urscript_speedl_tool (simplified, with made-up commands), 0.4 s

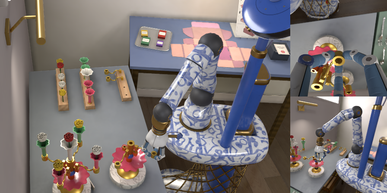R 160 1267 1023, -2 100 1, -42 0 -91, 19, tips 0 -17 146, 15 9 146, -15 9 147. Base. Camera 1489, 7 68 73, 100 -10 0

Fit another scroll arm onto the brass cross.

speedl(in_tool([-0.002, 0.000, 0.007, 0.00, 0.00, 0.00]), a=5)
rq_move(249)
set_thumb([0.000, 0.000, 0.000])
set_index([0.000, 0.000, 0.000])
set_middle([0.000, 0.000, 0.000])
set_base([0.000, 0.000, 0.000])
